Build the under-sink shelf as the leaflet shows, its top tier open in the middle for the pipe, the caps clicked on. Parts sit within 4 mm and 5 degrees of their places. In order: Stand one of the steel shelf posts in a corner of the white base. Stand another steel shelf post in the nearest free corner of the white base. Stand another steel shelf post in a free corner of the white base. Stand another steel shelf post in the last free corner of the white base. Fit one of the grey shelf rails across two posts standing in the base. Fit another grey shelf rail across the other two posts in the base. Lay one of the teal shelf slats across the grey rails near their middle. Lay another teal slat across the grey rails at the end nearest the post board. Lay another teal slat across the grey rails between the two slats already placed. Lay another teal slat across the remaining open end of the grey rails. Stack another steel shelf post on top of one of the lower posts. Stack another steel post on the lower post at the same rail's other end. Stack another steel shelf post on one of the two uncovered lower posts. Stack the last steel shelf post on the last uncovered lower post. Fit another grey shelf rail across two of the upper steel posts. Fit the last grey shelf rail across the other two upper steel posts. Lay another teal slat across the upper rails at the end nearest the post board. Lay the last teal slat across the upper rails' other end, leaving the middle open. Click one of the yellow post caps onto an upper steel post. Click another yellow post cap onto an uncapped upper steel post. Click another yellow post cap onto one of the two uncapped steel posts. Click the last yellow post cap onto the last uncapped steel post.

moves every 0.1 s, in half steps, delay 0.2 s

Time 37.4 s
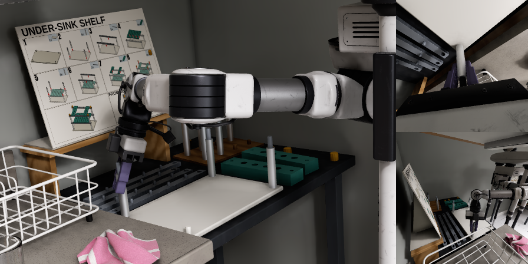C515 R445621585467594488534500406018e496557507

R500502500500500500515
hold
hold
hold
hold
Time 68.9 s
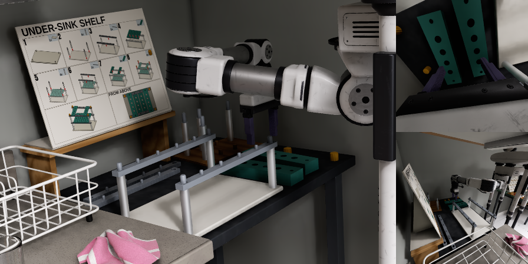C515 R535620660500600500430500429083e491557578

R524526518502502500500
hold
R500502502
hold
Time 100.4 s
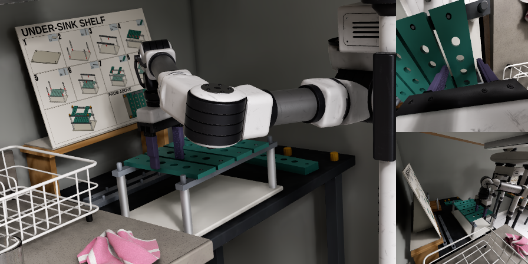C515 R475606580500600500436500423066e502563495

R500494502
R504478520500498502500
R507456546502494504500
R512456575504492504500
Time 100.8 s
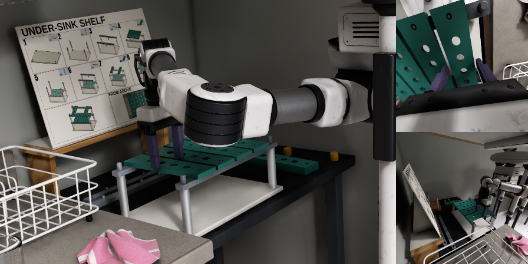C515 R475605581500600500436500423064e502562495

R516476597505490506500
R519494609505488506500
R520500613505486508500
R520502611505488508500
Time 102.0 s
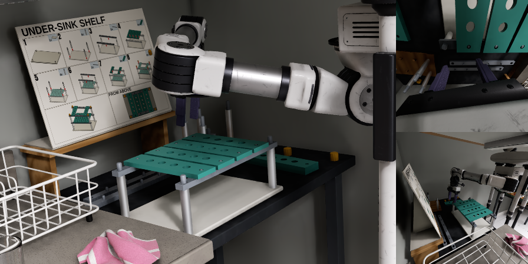C515 R485599645485599507457500410064e487551548

R518502611505488510500
R518502611503488510500
R518500611503488510500
R518500611505488510500
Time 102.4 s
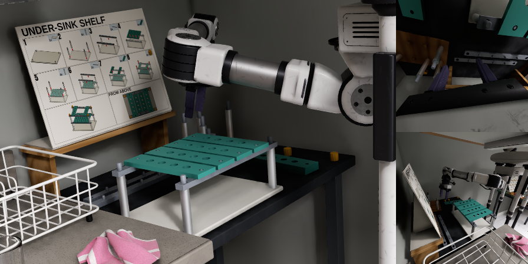C515 R489599669478597508466500406064e490549571

R517502609505488510500
R517504609503488508500
R517506609503488508500
R514514593503490508500
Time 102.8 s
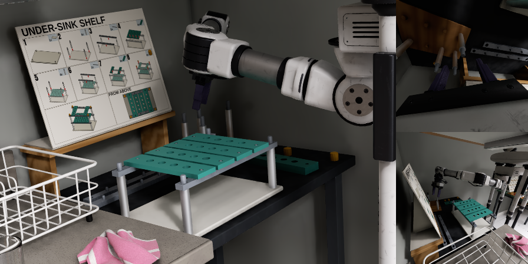C515 R493599692472596508475501403064e501550595

R509522569503492508500
R504520540
R500512516
hold
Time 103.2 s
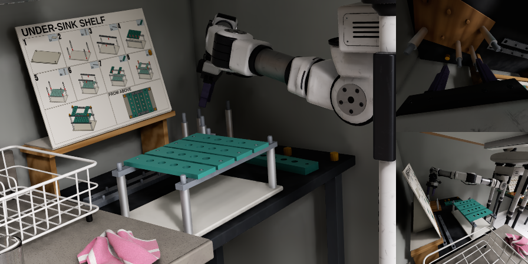C515 R496602709468594507481501402064e516554615

R498500500
hold
hold
hold
R490526501500498500500
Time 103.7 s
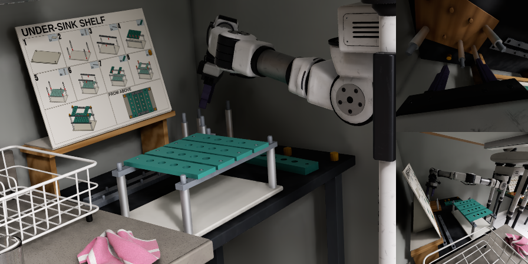C515 R496603711467594507482501402064e518555617

R482552504
R475576507
R473580507500500502500
R476564505
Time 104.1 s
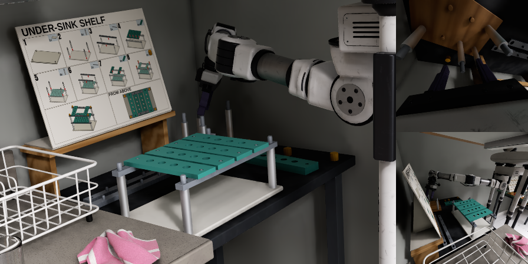C515 R494610712467594507482501402064e518558617

R486540503
R494518501
hold
hold
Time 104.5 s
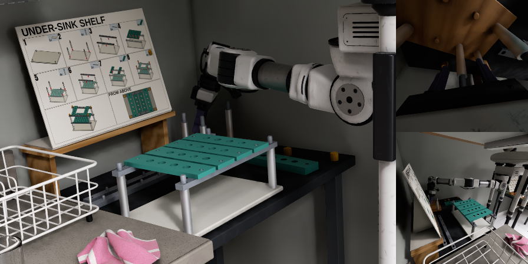C515 R490622713466594507483501402064e519565618

R500500500500500500460
R500500500500500500460
R500500500500500500460
hold
R500500500500500500460
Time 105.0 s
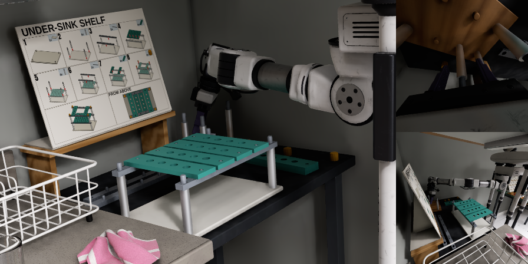C515 R489623713466594507483501402056e519565618

R500500500500500500466
hold
hold
hold
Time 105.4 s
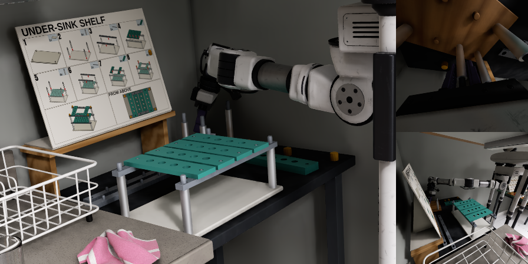C515 R489623713466594507483501402019e519565618

hold
R500496500
R500480500
R500460500
R500430500
R497406494
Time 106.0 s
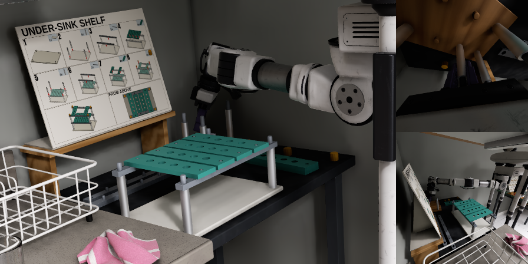C515 R489621713466594507483501402018e519564618

R490396477
R481404454
R470430427
R464456407
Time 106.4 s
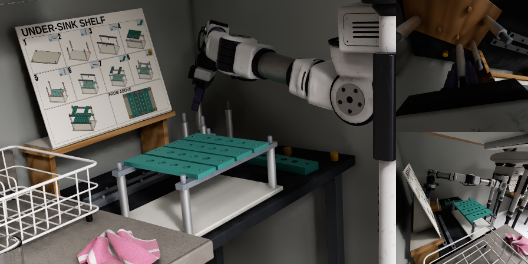C515 R489603711466594507482501402018e518555617

R459476396e425476397
R460486392e431488395
R460492390e441488394
R458494390
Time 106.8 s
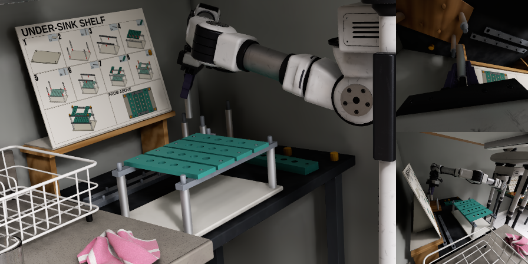C515 R482592692465593507482501402018e504547598

R458494390
R458492392
R458490392
R458492392
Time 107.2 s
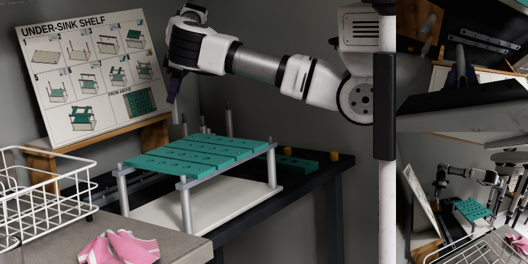C515 R473590669465593507482501402018e493544575

R458492392
R458492392498500498500
R460490392
R460492392
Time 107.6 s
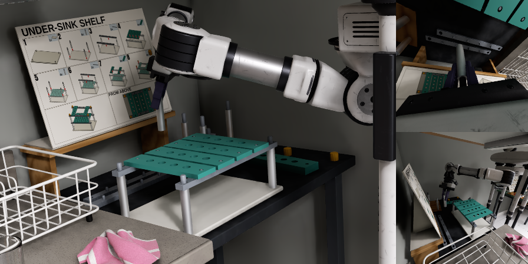C515 R464588646465593507482501402018e490542552

R459492394
R459492394e516512406
R459490394
R458492392
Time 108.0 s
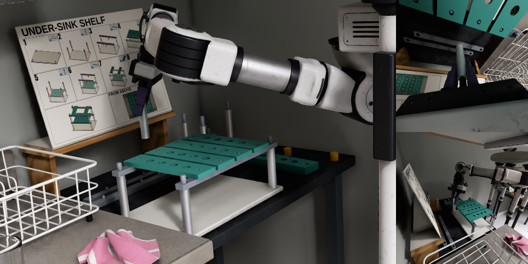C515 R456587623466594506482500402018e491542530

R458492392
R461496396
R469506417
R478516444
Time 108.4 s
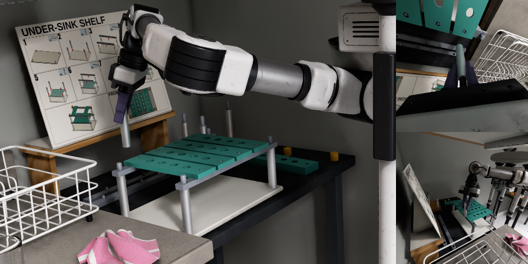C515 R447585600466594506482500402018e497544512

R489516471
R495508486
hold
hold
